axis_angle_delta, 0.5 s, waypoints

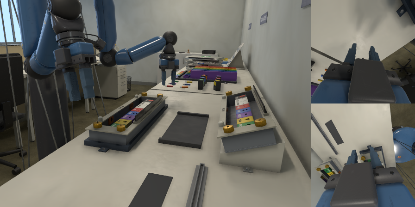R 364 -362 973, 25 -13 -96, -96 9 -27, 40. L 365 328 886, 0 -1 -100, -83 -56 0, 40. Base. Camera 751 -838 1118, -35 90 -27, 93 37 2

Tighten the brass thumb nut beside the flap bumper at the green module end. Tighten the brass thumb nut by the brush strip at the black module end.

right position: 0.0 0.0 0.0; rotation: 0.01 0.47 -0.88 0.1
left position: -0.4 3.1 -0.4; rotation: 0.04 0.01 1.00 13.9
base: 0.0 0.0 0.0
